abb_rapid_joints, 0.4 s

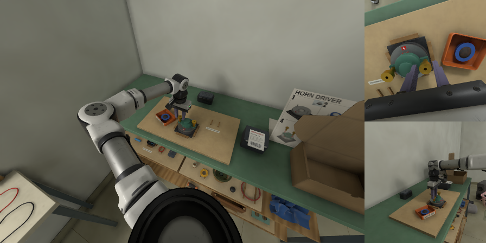R joints -50 95 98 93 86 82 162, 786 43 881, 0 1 -100, 41 91 1, 34. Torso joints 644. Base. Camera 249 4 1434, 67 3 -74, 5 -100 0
MoveAbsJ [-50.3,94.8,97.6,92.9,85.9,82.4,161.9], vmax, fine, tool0;
g_MoveTo 33.7;
Set_torso [644.3];
Set_base [0.0,0.0,0.0];

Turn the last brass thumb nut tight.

MoveAbsJ [-50.3,95.3,97.9,93.1,85.6,82.0,113.1], vmax, fine, tool0;
Set_torso [643.4];
